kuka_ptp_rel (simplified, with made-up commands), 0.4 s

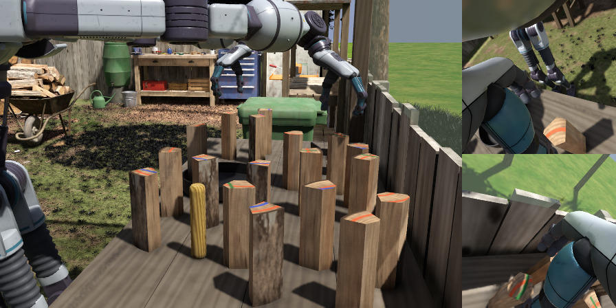R joints 98 -8 -96 35 57 -87 92, 922 96 1114, 0 0 -100, 68 -73 0, 95, tips 21 0 153, 30 116 154, 6 116 154. L joints 87 62 -76 76 114 -114 -122, 597 503 1117, 1 0 -100, 79 61 0, 91, tips 22 -2 153, 30 -113 154, 6 -114 154. Torso joints 560. Base. Camera 563 -1286 1344, 2 97 -26, 100 -2 -1

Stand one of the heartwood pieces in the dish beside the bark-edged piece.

R: PTP_REL {A1 -1.45, A2 -0.15, A3 -0.12, A4 -0.41, A5 -0.93, A6 1.15, A7 0.33}
R: GRIP(83.1)
R: SET_thumb({thumb_x 0.0, thumb_y 7.1, thumb_z 0.0})
R: SET_index({index_x 0.0, index_y -6.1, index_z 0.0})
R: SET_middle({middle_x 0.0, middle_y -5.1, middle_z 0.0})
L: PTP_REL {A1 0.01, A2 -0.02, A3 0.00, A4 -0.06, A5 -0.01, A6 -0.02, A7 -0.03}
L: GRIP(91.2)
